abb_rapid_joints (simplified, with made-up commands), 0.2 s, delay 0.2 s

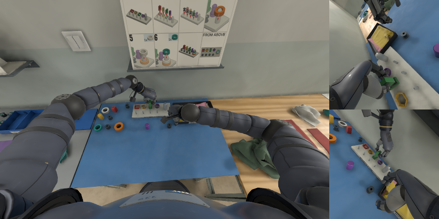R joints 55 36 -79 119 28 -76 63, 473 -51 118, 0 0 -100, 95 33 0, 50, tips 15 15 124, 24 79 125, 6 79 126, -10 40 66, -22 39 60. L joints 72 23 -91 55 108 -51 -73, 650 101 67, 19 9 -98, 0 100 10, 11, tips 16 -31 124, 24 -58 125, 7 -57 125, -10 -43 56, -22 -42 51. Torso joints 753. Base. Head 0 52. Camera 126 0 658, 62 0 -79, 0 -100 0
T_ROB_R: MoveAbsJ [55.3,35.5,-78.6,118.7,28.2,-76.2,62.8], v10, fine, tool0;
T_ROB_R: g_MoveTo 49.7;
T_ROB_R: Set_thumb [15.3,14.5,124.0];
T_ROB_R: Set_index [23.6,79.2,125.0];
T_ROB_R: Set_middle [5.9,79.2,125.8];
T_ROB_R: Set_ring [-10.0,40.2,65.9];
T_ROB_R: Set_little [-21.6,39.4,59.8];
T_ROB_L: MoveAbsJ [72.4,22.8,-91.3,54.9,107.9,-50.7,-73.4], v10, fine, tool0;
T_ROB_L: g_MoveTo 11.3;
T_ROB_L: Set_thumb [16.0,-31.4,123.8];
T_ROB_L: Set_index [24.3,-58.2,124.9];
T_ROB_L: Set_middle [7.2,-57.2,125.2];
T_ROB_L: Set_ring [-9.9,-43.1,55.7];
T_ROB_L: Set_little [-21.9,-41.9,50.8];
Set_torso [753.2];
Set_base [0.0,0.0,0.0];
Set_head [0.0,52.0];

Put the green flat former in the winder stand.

T_ROB_R: g_MoveTo 49.5;
T_ROB_R: Set_thumb [15.5,14.5,123.9];
T_ROB_R: Set_index [23.6,79.0,125.0];
T_ROB_R: Set_middle [5.9,79.1,125.8];
T_ROB_R: Set_ring [-10.0,40.3,65.3];
T_ROB_R: Set_little [-21.2,39.3,59.0];
T_ROB_L: MoveAbsJ [72.0,22.5,-91.1,54.3,107.8,-50.3,-73.6], v20, fine, tool0;
T_ROB_L: g_MoveTo 0.0;
T_ROB_L: Set_thumb [17.0,-48.0,118.3];
T_ROB_L: Set_index [22.7,-50.5,122.2];
T_ROB_L: Set_middle [6.0,-47.4,120.4];
T_ROB_L: Set_ring [-10.3,-42.5,56.0];
T_ROB_L: Set_little [-21.5,-41.9,50.8];
Set_base [0.1,0.0,0.0];
